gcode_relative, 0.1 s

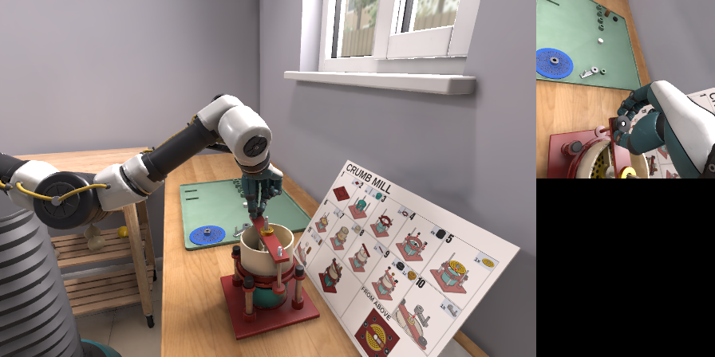R 569 -492 191, 0 -1 -100, 79 61 -1, 22, tips 14 28 124, 24 65 125, 6 65 126, -10 41 66, -21 39 59. Base. Camera 229 -965 490, 58 73 -36, 79 -62 1

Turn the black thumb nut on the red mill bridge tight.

G91 G1 X-0.4 Y-0.9 Z-0.8 A-0.3 B0.1 C-9.7 S4.1
M100 (thumb) 0.9 5.3 -3.1
M100 (index) -0.9 -3.1 -1.0
M100 (middle) -1.0 -2.7 -1.2
M100 (little) 1.0 0.0 -0.1
